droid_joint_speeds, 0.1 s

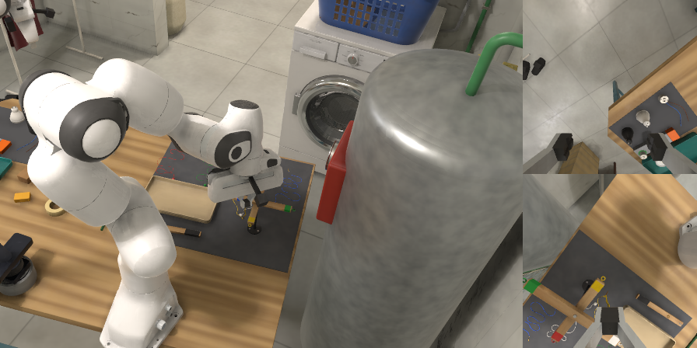R joints -41 -27 16 166 -7 48 -66, 320 -525 199, -21 -14 -97, -68 73 4, 0. L joints -64 67 85 97 -69 79 -188, 722 419 227, 6 -2 -100, -62 -79 -2, 80. Camera -525 -775 1218, 68 17 -72, 32 -95 7

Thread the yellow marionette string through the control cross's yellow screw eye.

[-0.07, 0.11, 0.01, -0.05, -0.05, -0.04, 0.11, 1.00, 0.00, 0.00, 0.00, 0.00, 0.00, 0.00, 0.00, 0.00]
